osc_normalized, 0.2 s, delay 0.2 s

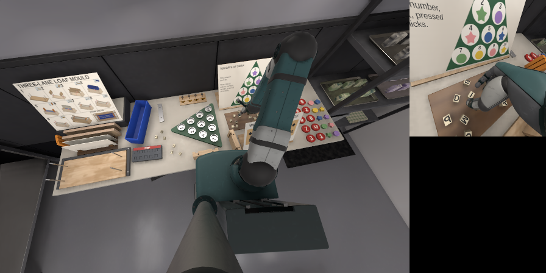R 496 -110 63, 2 36 -93, 67 -70 -25, 20, tips 15 22 124, 15 72 125, 6 43 74. Base. Head -3 68. Camera -3 170 893, 37 -2 -93, -5 -100 0

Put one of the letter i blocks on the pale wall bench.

[0.000, 0.000, 0.000, 0.000, 0.000, 0.000, 0.58, 0.000, 0.000, 0.000, 0.000, 0.000, 0.000, 0.000, 0.000, 0.000, 0.000, 0.000, 0.000, 0.000, 0.000]
